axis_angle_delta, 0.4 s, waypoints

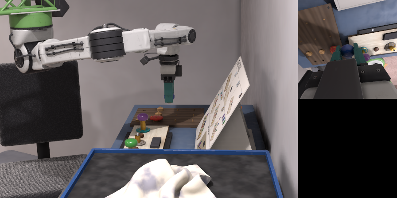R 735 -211 123, -1 0 -100, -61 -79 1, 36. Base. Camera -185 -1632 572, 49 83 -26, 86 -51 -3

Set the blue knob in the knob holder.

position: 8.4 4.4 -0.6; rotation: 0.50 -0.54 -0.67 0.6; gripper: 2.6
base: 0.0 0.0 0.0
